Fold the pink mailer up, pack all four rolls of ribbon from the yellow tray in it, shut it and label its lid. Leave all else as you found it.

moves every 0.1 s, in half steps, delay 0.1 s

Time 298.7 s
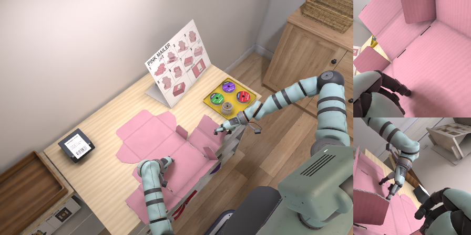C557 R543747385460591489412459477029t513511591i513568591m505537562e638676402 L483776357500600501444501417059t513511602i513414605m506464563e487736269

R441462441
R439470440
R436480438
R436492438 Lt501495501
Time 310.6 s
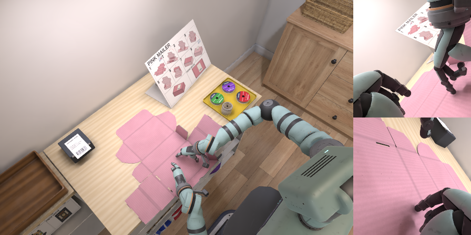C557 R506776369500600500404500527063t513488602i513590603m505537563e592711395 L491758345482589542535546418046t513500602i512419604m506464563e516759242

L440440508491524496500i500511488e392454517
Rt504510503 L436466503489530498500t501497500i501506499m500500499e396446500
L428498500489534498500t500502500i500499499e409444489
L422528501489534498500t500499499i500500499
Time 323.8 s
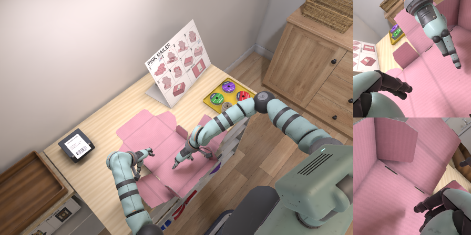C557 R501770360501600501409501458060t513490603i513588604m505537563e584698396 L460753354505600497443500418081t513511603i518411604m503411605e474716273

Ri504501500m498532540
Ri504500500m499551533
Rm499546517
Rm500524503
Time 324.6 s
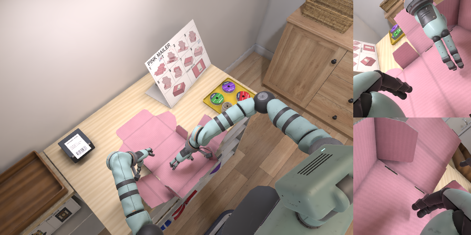C557 R501770360501600501409501458080t513490603i518589604m503589605e584698396 L460753354505600497443500418081t513511603i518411604m503411605e474716273

R501500498t500507501i500495501m500497500 L501500498t500497501i500502501m500502500
R501502498t500510501i500491501m500492500 L501504498t500491501i500508501m500508500
R504504498t500510501i500491501m500489500 L504508498t500487501i500512501m500512500
R504506498i500493500m500495500 L504510498t500488500i500512500m500512500
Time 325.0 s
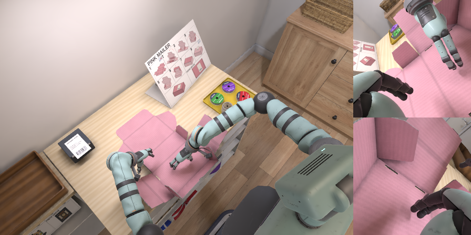C557 R501771360501600501409501458071t513498604i518581605m503582605e584699395 L460755354505600497443500418072t513503605i518419606m503417605e474716273

R501506498i500499500 L501512498t500489500i500511500m500512500
R501506498i500498500m500498500 L501512498t500488500i500512500m500512500
R503506499m500497500 L502512497t500487500i500512500m500512500
R503506499 L504512498t500493500i500508500
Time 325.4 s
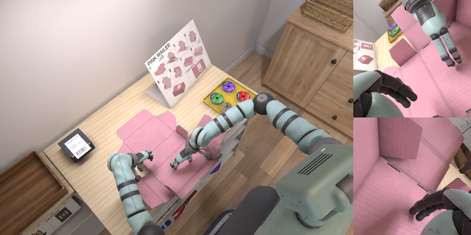C557 R501773360501600501409501458065t513500604i518578605m503579605e584700395 L460758354505600497443500418044t513489605i518433605m503432605e475718273

R501504498 L503510499t500491499m500503499
R501504498 L501510498t500501500i500502500m500502500
R504508498 L501510498t500497500i500503500m500504500
R504512498 L503510499t501491499i500508499m500504500
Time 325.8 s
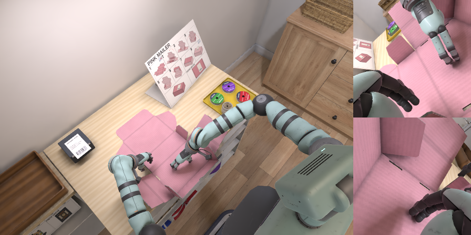C557 R501775360501600501409501458064t513500604i518578605m503578605e584701394 L460761354505600497443500418035t513484604i518438605m503437605e476719274

R503516499 L503508499t500499500i500502500m500501500
R503522499 L501506498t500492499i500506499m500503499
Rm500501501 Lt499503500i500497500m500501500
R504522501 Li500498500
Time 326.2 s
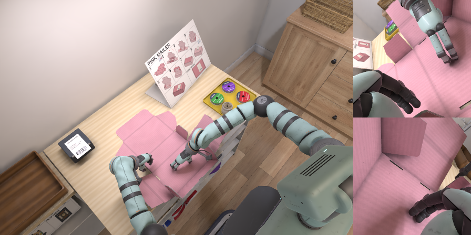C557 R501775360499600500409500458064t513500604i518577605m503577604e584703394 L460763354504600497443500418024t513478604i518443605m503440605e477719274

Rt500501501m500501502 L499500502t500504501m500499501
Ri500501501m500502502
hold
hold
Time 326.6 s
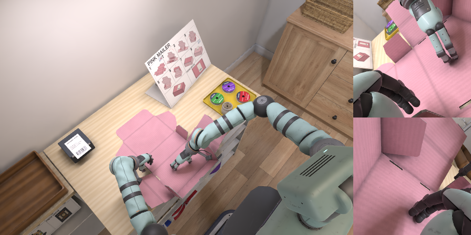C557 R500775360499600500409499458063t513500605i518577606m503577605e584703394 L460763354504600497443500418030t513482605i518440605m503439606e477719275

Rt499502500i500502500
L496498502
Rt500503500i500500499m500500501
Rt500509500i500496500m500498500
Rt500512500i500494500m500497500 L500498500
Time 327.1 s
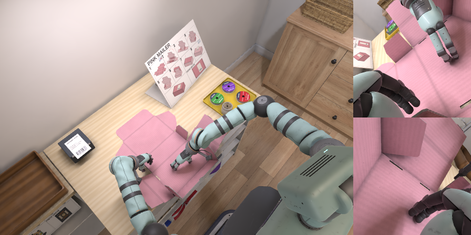C557 R501775360499600500409499458064t513500604i518577605m503577605e584703394 L460763354505600497443500418030t513482605i518440605m503439606e477719275

Rt500510501i500495501m500498501
Rt500507501i500497501m500499501 Lt500493500i500504501m500506500
Rt500505501i500498501m500500501
Rt500504500i500499500 Li500505500m500506500
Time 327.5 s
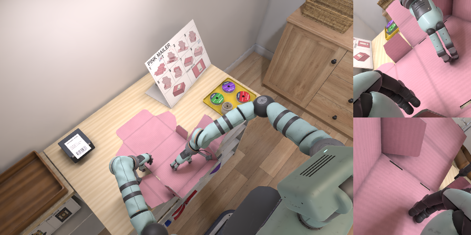C557 R501775360499600500409499458063t513501605i518577606m503577605e584703394 L460763354504600497443500418023t513478605i518442606m503443606e477719275

Rt500503500 Lt500495500i500507500m500506500
Rt500504500 Lt500495500i500507500m500506500
Lt500495500i500506500m500506500
Rt500503500 Lt500495499i500507499m500506499
